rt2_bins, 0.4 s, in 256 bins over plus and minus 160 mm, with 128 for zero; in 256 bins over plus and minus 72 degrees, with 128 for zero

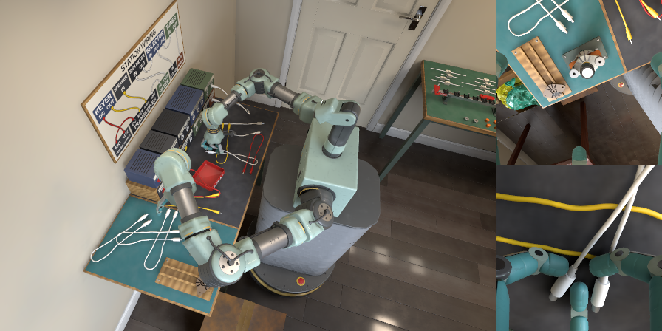R 512 -186 1, 0 0 -100, 18 98 0, 23, tips 0 -20 132, 17 10 132, -17 10 133. L 458 282 310, 0 0 -100, 0 -100 0, 142, tips 0 82 147, 71 -41 147, -71 -41 147. Base. Camera 201 659 1190, 9 -55 -83, -97 -23 5

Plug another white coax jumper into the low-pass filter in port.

0 128 128 128 128 128 128 221 128 132 128 126 126 128 131 126 128 128 128 128 128 128 128 0 128 128 128 128 128 128 128 128 128 128 128 128
